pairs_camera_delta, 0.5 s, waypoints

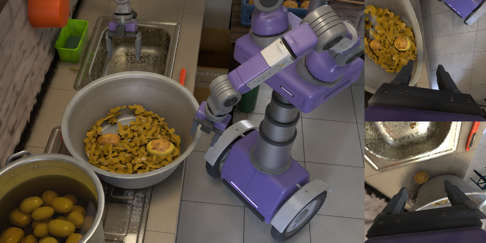R -212 -241 1766, -1 92 40, 99 7 -12, 94. L 66 44 1487, -23 56 80, 87 48 -9, 60. Camera 2184, 2 -65 -76

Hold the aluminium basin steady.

R: position x=-31 y=+79 z=+9 rotation rx=-8.6 ry=-13.0 rz=-9.4 | L: position x=-21 y=-2 z=+3 rotation rx=+0.4 ry=-1.2 rz=-0.3
